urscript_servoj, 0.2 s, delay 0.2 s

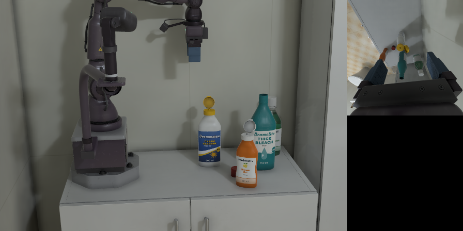R joints -17 0 -4 104 0 77 16, 314 75 390, -1 0 -100, 4 100 0, 94. Camera 148 -1629 716, 5 95 -30, 100 -6 -2
servoj([-0.3036, -0.0057, -0.0704, 1.8104, 0.0026, 1.3423, 0.2770])
rq_move(0)

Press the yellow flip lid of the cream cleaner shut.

servoj([-0.2441, 0.1700, -0.1110, 1.9089, 0.0219, 1.0640, 0.2001])
